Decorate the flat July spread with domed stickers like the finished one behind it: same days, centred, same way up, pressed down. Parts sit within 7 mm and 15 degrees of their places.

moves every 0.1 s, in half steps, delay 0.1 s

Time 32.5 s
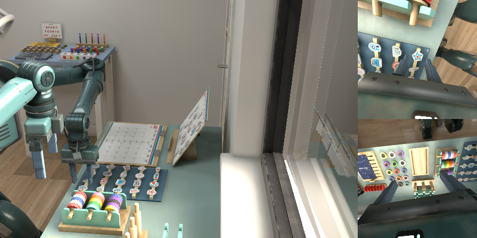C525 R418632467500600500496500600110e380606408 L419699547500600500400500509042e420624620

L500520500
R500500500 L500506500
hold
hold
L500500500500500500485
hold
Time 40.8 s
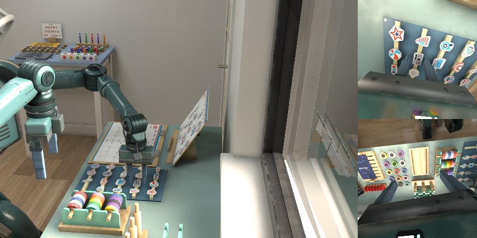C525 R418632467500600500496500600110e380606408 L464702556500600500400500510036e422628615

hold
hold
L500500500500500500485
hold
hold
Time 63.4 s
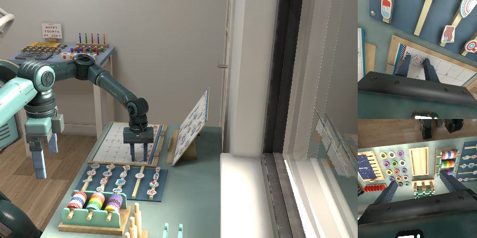C525 R418632467500600500496500600110e380606408 L462705600500600500400500494034e405627644

L500482500500500500477
L500486500
hold
hold
L500502500
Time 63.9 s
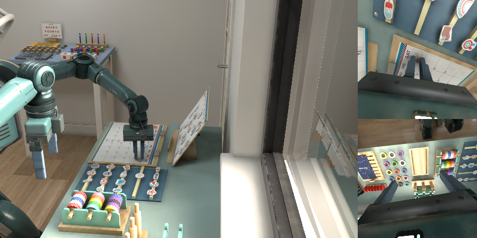C525 R418632467500600500496500600110e380606408 L462703600500600500400500494011e405626644

L500508500
L500516500
L500520500
L500520500
L500522500
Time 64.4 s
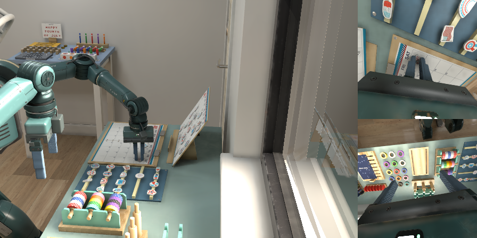C525 R418632467500600500496500600110e380606408 L462705600500600500400500494011e405627644

L500520500
L500502500
L499482497500498500530
L502472485500486500500
L503470465500474500500
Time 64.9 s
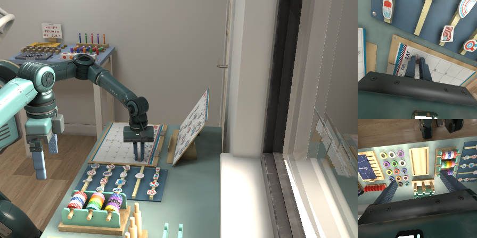C525 R419633467500600500496500600110e380607408 L462704600500600500400500494014e405627644

L505476446500466500500
L508476433500464500500
L507480426500466500500e531486458
L507488426500466500500e531486453
L507500426500466500500
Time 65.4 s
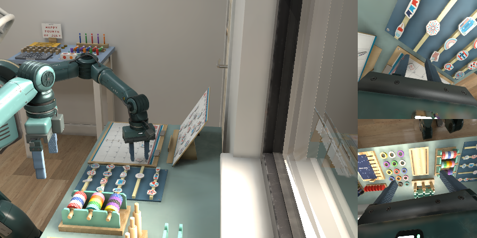C525 R418632467500600500496500600110e380606408 L463697586500600500406500466041e411624637

L507508430500466500500
L505512438500466500500
L503510454501468498500
L502506476501480498500
L501504494498492499500
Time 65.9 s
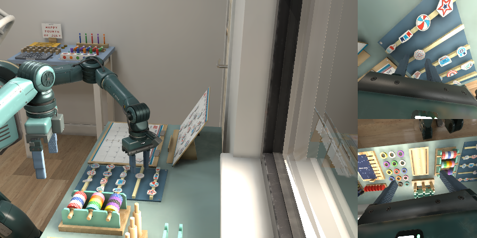C525 R418632467500600500496500600110e381607408 L465698569500600500421500439041e418624624

hold
hold
L500512500
L499524502
L499524502
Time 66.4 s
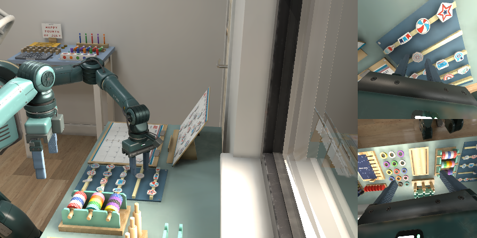C525 R418632467500600500496500600110e381607408 L465699568500600500423500436041e418625624

L500512500
L500504500
L500502500
L500500500500500500485
hold
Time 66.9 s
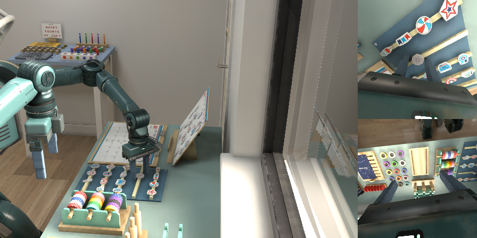C525 R418632467500600500496500600110e381607408 L465703568500600500423500436041e418626624

hold
L502500501
L502498501
L500488500500500500495
L500480504
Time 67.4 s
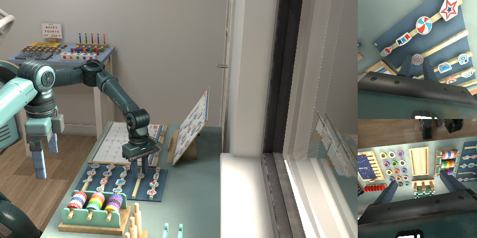C525 R418632467500600500496500600110e381607408 L465703568500600500423500436030e418626624

L499482527
L497488554
L494490584
L492488604
L492488612
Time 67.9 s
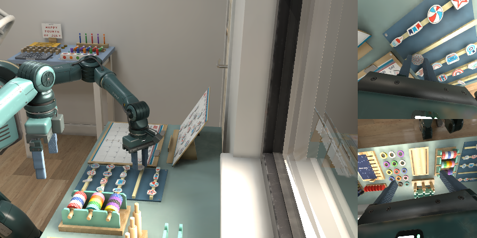C525 R419632467500600500496500600110e381607408 L464699579500600500423500436029e414624632

L493490615e451488562
L493494615502500501500
L494496613
L493500615
L494502613
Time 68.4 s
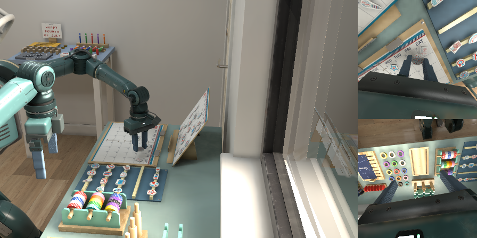C525 R418632467500600500496500600110e380607408 L462696609500600500423500436029e401623648

L494504613
L494508613
L493512615
L491514614
L494514613
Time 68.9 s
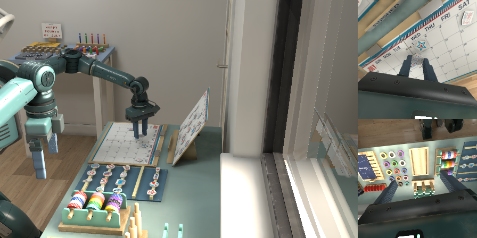C525 R418632467500600500496500600110e380607408 L460698640500600500423500436029e389625657

L496516610e488504505
L496514594
L496510569
L497506537
hold
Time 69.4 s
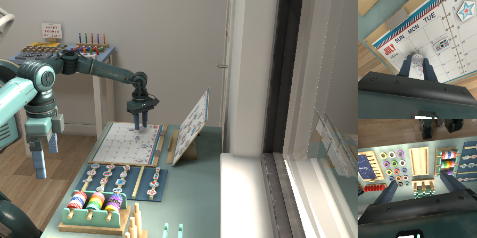C525 R418632467500600500496500600110e380606408 L458702666500600500423500436029e386627659

hold
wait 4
L501500498
hold
hold
hold
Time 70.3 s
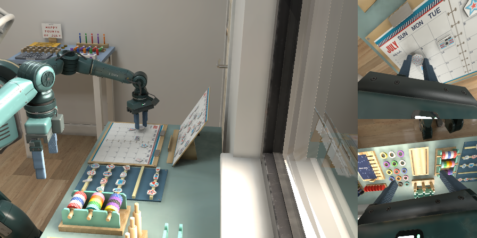C525 R418632467500600500496500600110e380606408 L458702667500600500423500436029e386627659

L497510501
L497520501
L499520502
L502512501500500500510
L500504500500500500505
hold
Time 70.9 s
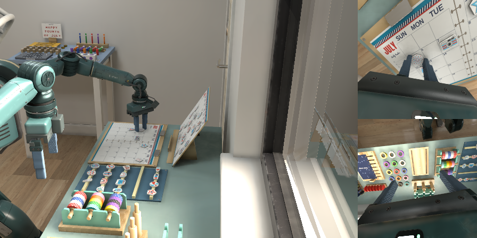C525 R418632467500600500496500600110e380606408 L458705667500600500423500436031e387629659

L500500500
hold
L500492500
L500484500500500500477
L500486500
hold
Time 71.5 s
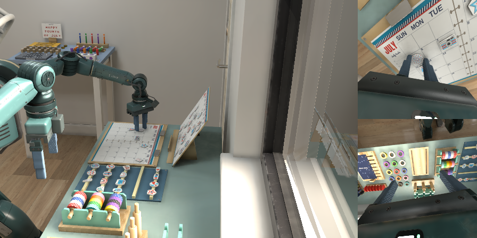C525 R418632467500600500496500600110e380606408 L458704667500600500423500436025e386628659

hold
hold
L500508500
L500516500
L500522500
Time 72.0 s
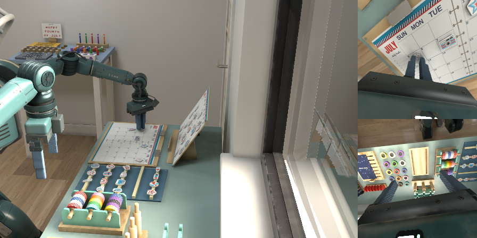C525 R418632467500600500496500600110e380606408 L458704667500600500423500436011e386628659

L500520500
L500522500
L500520500
L500502500
L497484496499500502530
L492476477500498500500
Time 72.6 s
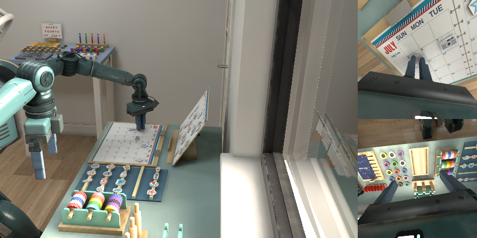C525 R418632467500600500496500600110e380606408 L458705667500600500423500436011e386629659

L483478454500496500500
L471484429500496500500
L465486411500496500500
L463484403
L461484402500496500500e483486506
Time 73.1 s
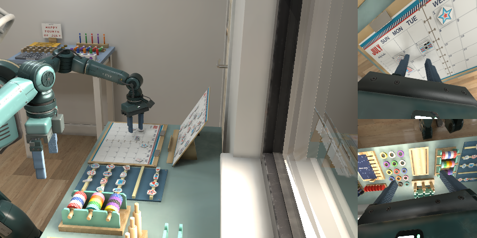C525 R419632467500600500496500600110e380606408 L453700653500600500425500434041e381626662

L461486402
L461490402497496501500
L461492402497496501500
L461494402
L461496402499496502500
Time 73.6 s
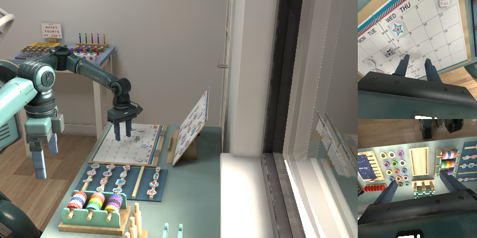C525 R418632467500600500496500600110e380606408 L443696627500600500427500432041e379624663

L462498401e531492485
L461502402500496500500e540490479
L461504402500496500500
L463504403
L463506403497496501500
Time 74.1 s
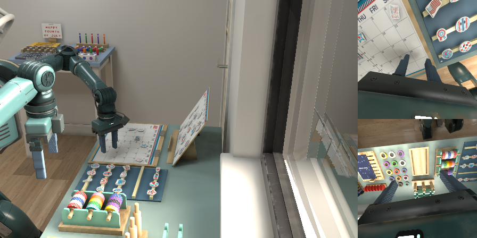C525 R418632467500600500496500600110e380606408 L432696601500600501429501429041e388623658

L461508402
L462510405500496500500e563500448
L468508422500496500500e555500446
L478506442e541502456
L488504468499498502500e521502479
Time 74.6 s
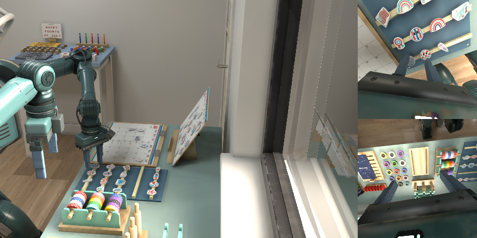C525 R418632467500600500496500600110e380606408 L423698576500600501431501427041e403623646

hold
L500500500
hold
L500502500
L501514503
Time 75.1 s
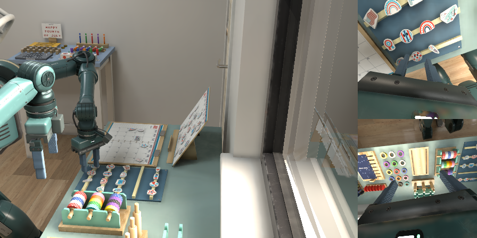C525 R418632467500600500496500600110e380606408 L421699572499600500432500427041e406623643

L502526505
L503524504
L502514501
hold
hold
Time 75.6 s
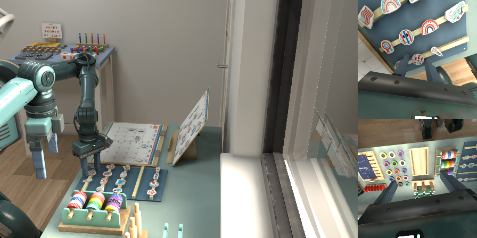C525 R418632467500600500496500600110e380606408 L422703573499600500432500427041e406626643

L500500500498500499485
hold
L500500500500500500500
hold
L500498500
L500488500
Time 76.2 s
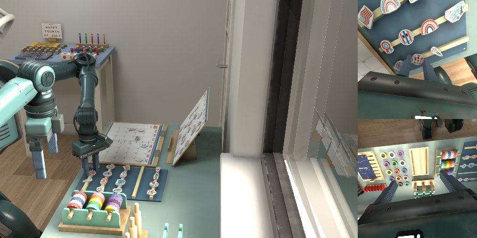C525 R418632467500600500496500600110e380606408 L422703573500600500432500427030e406626643

L500478504500500500496
L508480523
L516488546
L523490573
L530488590
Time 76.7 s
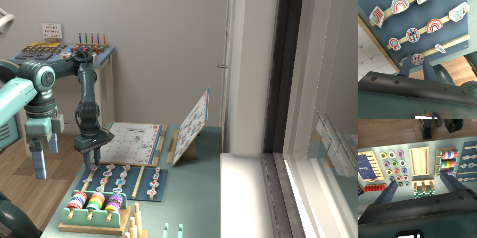C525 R418632467500600500496500600110e380606408 L423699577500600500432500427030e402624647

L534488599e436488549
L534490599e437494543
L534494599e440500537
L534500599e446506531
L534500599e455502523
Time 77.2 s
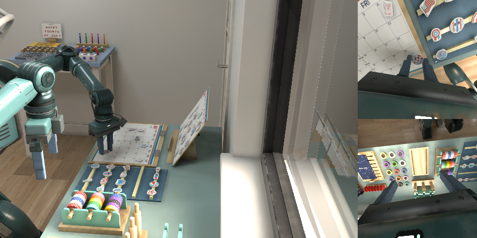C525 R418633467500600500496500600110e380607408 L431697603499600499432499427030e385623660

L534506599503500499500e466502515
L535510597
L535512597
L534516599
L533518596
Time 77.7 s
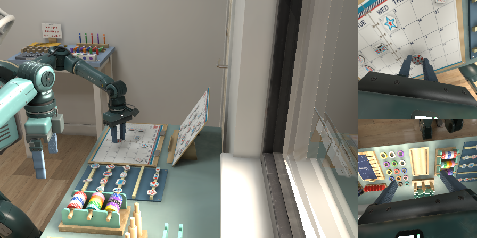C525 R418632467500600500496500600110e381607408 L440698629500600500432500427030e376624664

L527518582
L521512560
L510506531
hold
L500500500
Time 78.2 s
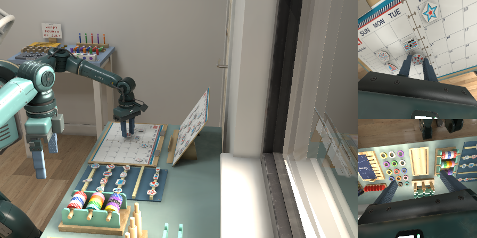C525 R418632467500600500496500600110e381607408 L446702648500600500432500427030e376626664

hold
L500502500
L502510501
L502516501
L502516501
L502512501500500500510
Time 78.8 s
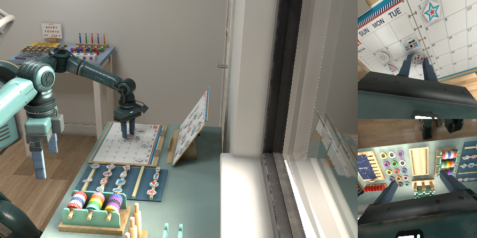C525 R418632467500600500496500600110e381607408 L447704648500600500432500427030e377627664

L500506500500500500505
hold
hold
L500498500
L500490500
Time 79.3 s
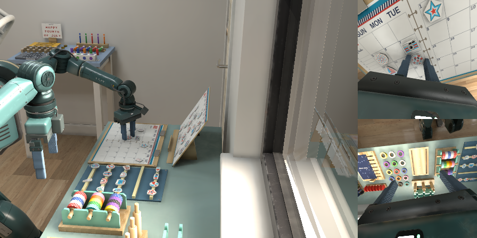C525 R418632467500600500496500600110e381607408 L447705648500600500432500427035e377627664

L500484500500500500477
L500488500
hold
hold
hold
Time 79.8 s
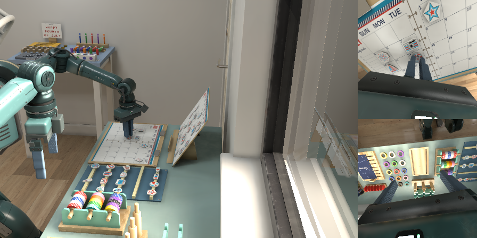C525 R418632467500600500496500600110e381607408 L447703648500600500432500427012e376627664

L500508500
L500516500
L500520500
L500520500
L500522500
L500520500
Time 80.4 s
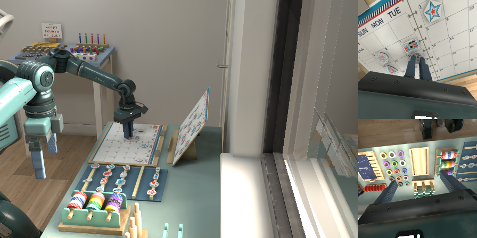C525 R418632467500600500496500600110e381607408 L447705648500600500432500427012e377627664

L500502500
L500484496499500502524
L502474476500506500500e501484498
L503474454501512498500
L505478425500516500500
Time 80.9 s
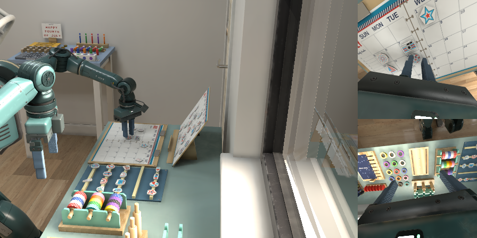C525 R418632467500600500496500600110e381607408 L447701645500600500430500429027e377626664

L508480408500516500500
L508480399500514500500
L507484398500514500500
L507488398500516500500
L507494398500516500500e555486464
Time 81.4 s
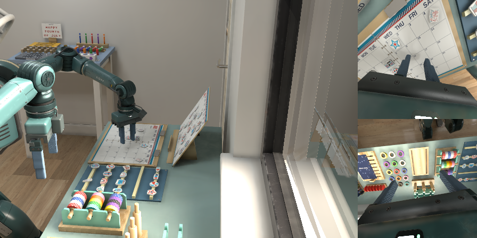C525 R418632467500600500496500600110e380607408 L449696620500600500421500439036e386624659

L507500398497516501500
L508504399497516501500
L508508399500514500500
L506510403500514500500
L505512418500516500500
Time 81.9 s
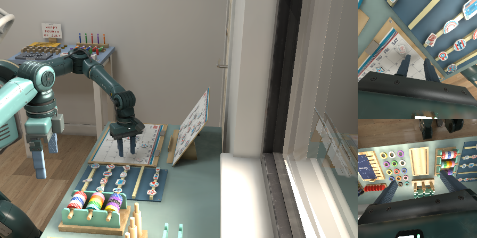C525 R418632467500600500496500600110e381606408 L451697593500600500413500451036e401622648

L505510438498514499500
L503506465498508499500
hold
hold
hold
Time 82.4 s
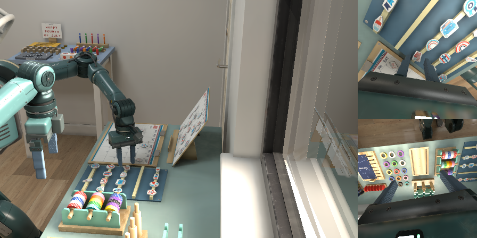C525 R418632467500600500496500600110e380606408 L452699582500600500409500458036e409624640

hold
L501512503
L501524503
L501524503
L500514500
hold
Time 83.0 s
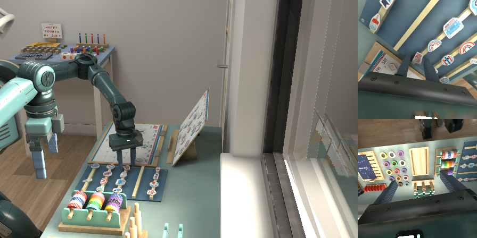C525 R419632467500600500496500600110e380606408 L452702582500600500409500458036e409625640

hold
L500500500500500500486
hold
hold
hold
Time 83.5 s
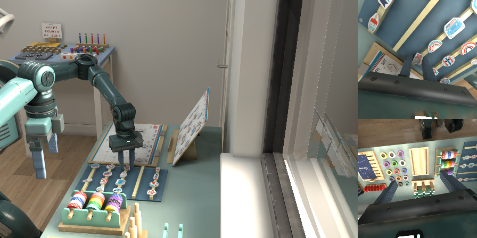C525 R418632467500600500496500600110e380606408 L452703582500600500409500458024e409626640

L500498500500502500496
L500488500
L501478503500500500500
L508478518
L517482539e488484514
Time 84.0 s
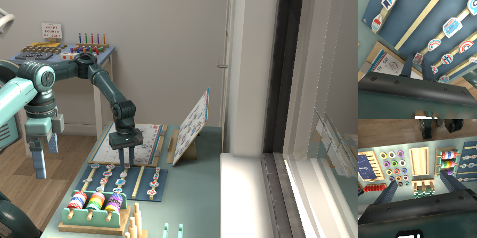C525 R418632467500600500496500600110e380606408 L452700583500600500409500458024e408625640

L524488564e481488521
L531492579
L532504587
L534516583
L527522570
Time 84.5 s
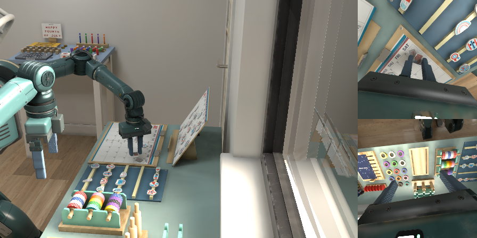C525 R418632467500600500496500600110e380606408 L459698602500600499409499458024e403623646

L521520553
L509512528
L504504509
hold
hold
L500510500
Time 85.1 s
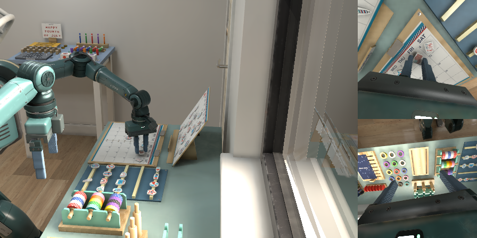C525 R418632467500600500496500600110e380606408 L463702611500600500409500458024e401626648

L500518500
L500518500500498500500
L500510500500498500510
L500506500500500500505
hold
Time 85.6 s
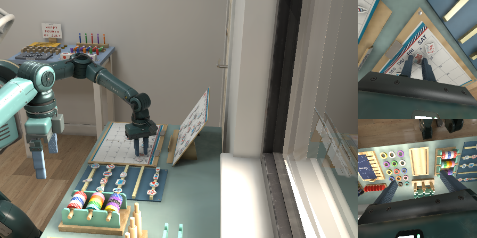C525 R418632467500600500496500600110e380606408 L463705611500600500409500457025e402627648

hold
L500498500
L500490500
L500482500500500500479
hold
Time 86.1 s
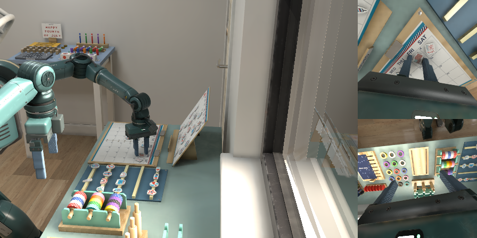C525 R418632467500600500496500600110e380606408 L463704611500600500409500458024e402627648

L500496500
hold
hold
L500508500
L500516500
L500522500
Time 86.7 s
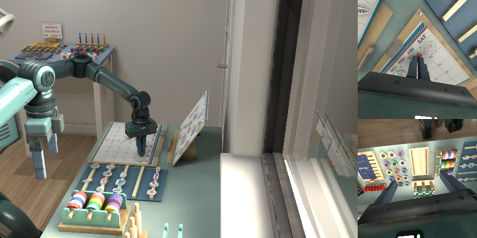C525 R418632467500600500496500600110e380606408 L463703611500600500409500458005e401627648

L500520500
L500522500
L500518500
L500502500
L502482497500502500521
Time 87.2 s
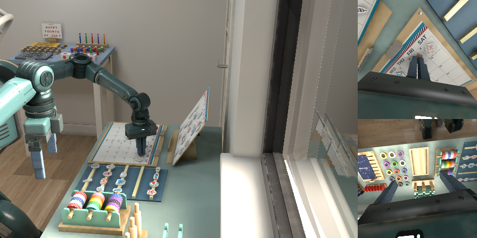C525 R418632467500600500496500600110e380606408 L463705611500600500409500458005e402627648

L512468479500514500500
L524464454500528500500
L538470427500536500500
L549474413500536500500e554486432
L552486403500536500500
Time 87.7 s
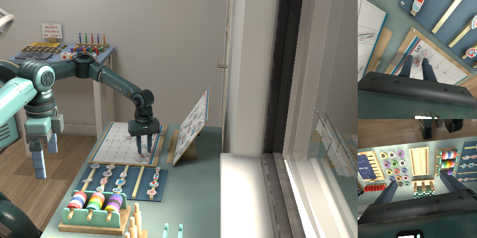C525 R418632467500600500496500600110e380606408 L468698602500600500404500474026e407625642

L551500405501536498500
L542514421500536500500
L533514441500532500500
L518510469500520500500
L506504490
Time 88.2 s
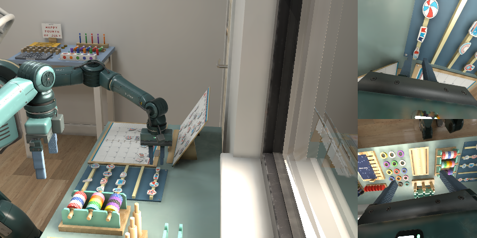C525 R419632467500600500496500600110e380606408 L480698580499600500400499506026e419627621

hold
hold
hold
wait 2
L501500503
hold
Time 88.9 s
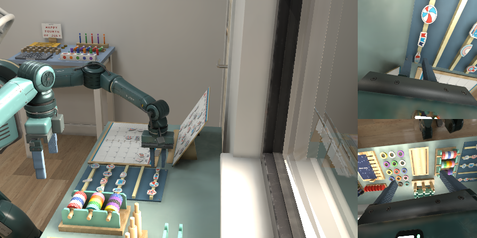C525 R418632467500600500496500600110e380606408 L480699579500600500400500509026e420627620

hold
hold
L498512499
L498524499
L498524499
L500514500
